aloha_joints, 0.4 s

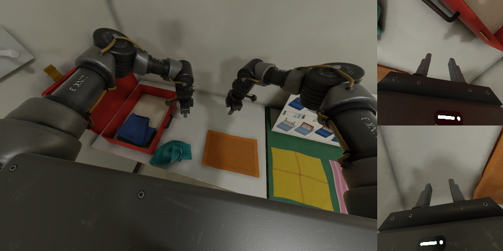R joints 86 11 -111 63 -62 1 40, 643 -146 898, 14 4 -99, -96 -24 -14, 42. L joints 91 9 -120 82 -60 -4 88, 577 114 897, 14 3 -99, 96 24 14, 43. Torso joints 818. Base. Head 10 58. Camera 118 11 1499, 52 9 -85, 17 -98 0
[1.582, 0.154, -2.090, 1.431, -1.047, -0.061, 1.537, 0.39, 1.495, 0.197, -1.944, 1.107, -1.080, 0.012, 0.704, 0.38, 0.818, 0.000, 0.000, 0.000, 0.175, 1.013]

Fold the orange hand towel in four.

[1.592, 0.137, -2.102, 1.444, -1.032, -0.056, 1.435, 0.39, 1.510, 0.284, -1.924, 1.318, -1.106, -0.061, 0.750, 0.38, 0.818, 0.000, 0.000, 0.000, 0.175, 1.013]
